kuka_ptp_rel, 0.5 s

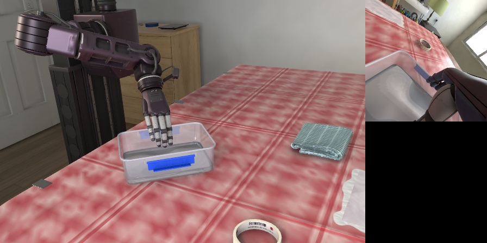R joints 121 62 -133 124 56 -79 110, 462 -296 88, 1 0 -100, 73 -69 0, 81, tips 13 -10 103, 18 89 104, 3 89 105, -11 88 102, -24 88 86. Torso joints 528. Camera 944 -952 462, -50 77 -39, 85 52 -6

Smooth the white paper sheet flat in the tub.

PTP_REL {A1 14.75, A2 -2.25, A3 -4.64, A4 -0.75, A5 11.00, A6 -0.97, A7 -5.28}
SET_torso({t1 -1.7})
